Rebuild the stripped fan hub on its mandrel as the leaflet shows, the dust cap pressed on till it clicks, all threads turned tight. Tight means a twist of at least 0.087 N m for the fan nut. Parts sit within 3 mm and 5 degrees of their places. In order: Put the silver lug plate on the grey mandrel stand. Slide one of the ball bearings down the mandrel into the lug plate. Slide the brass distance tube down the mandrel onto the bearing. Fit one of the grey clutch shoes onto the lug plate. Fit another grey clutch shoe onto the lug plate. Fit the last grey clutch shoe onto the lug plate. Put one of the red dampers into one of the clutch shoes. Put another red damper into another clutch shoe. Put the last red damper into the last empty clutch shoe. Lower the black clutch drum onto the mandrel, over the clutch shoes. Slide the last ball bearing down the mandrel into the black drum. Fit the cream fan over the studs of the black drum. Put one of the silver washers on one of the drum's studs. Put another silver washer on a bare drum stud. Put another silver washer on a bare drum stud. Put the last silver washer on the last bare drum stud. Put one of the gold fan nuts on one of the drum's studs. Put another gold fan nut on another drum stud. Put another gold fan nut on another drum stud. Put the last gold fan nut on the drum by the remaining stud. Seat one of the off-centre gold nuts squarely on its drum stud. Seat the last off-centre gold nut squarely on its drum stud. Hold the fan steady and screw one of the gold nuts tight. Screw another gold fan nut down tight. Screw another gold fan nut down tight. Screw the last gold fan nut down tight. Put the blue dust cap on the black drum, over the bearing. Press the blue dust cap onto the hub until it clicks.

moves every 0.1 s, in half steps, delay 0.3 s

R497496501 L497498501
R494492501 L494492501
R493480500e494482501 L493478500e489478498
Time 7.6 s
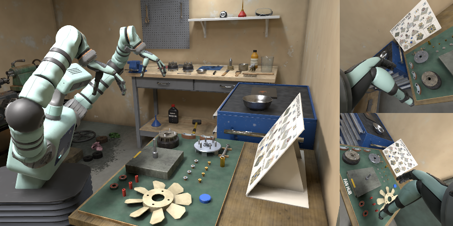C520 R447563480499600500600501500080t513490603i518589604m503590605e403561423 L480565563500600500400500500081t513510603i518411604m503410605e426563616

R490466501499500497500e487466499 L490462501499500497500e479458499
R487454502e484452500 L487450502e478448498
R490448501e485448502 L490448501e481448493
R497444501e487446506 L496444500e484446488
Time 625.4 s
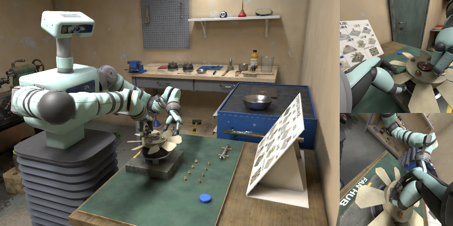C520 R474616506499600499560501580000t515532590i516550592m506537554e424556426 L496620517454576455430500572019t513483605i512439605m505464563e474617616

R499498502500594500500
R499500502500594500500e551452581
R500500500498590499500
R500498500497558498500 Li500503499
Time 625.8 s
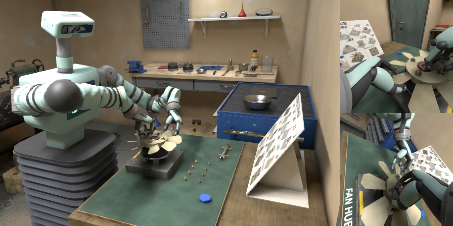C520 R473616506499600500598501521000t516531590i516550592m506537553e429551432 L496620517454576455430500572019t513483605i513439605m505464563e474617616

R500498500498522499500
hold
hold
R498498499500500500500 Lt500499500
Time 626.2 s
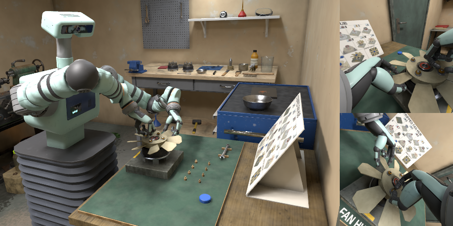C520 R473616506500600501592500462000t515530590i516549591m506538553e437541448 L496620517454576455430500572019t513482605i513438606m505464563e474617616

hold
hold
hold
hold
hold
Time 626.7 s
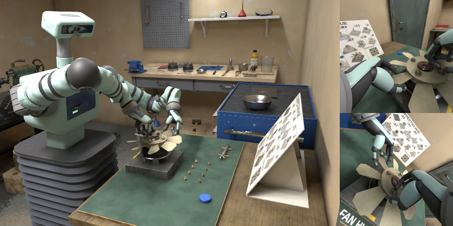C520 R473616506500600501592501460000t515530590i516549591m506538553e437541448 L496620517454576455430500572019t513483605i513439605m505464563e474618616

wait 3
R500498500498484499500t500503499i500498499
R500498500498464499500t500501500i500499500 Li500504500
R501498498500434500500t500499500i500501500
R501500498500408500500t500498500i500502500
R499500497500396500500t500498500i500503500
R498498499500392500500t500498500
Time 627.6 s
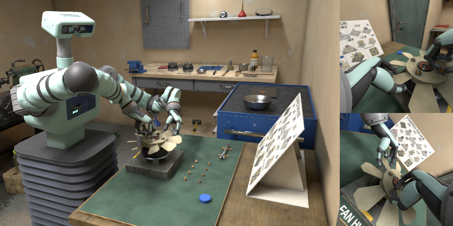C520 R473616506500600500598500479000t515530591i516549591m506538553e436543445 L496620517454576455430500572019t513483605i513438605m505464563e474618616

R500498500502394501500
R499498502503400499500
R502496501503400499500e497554486
R502496501503396499500
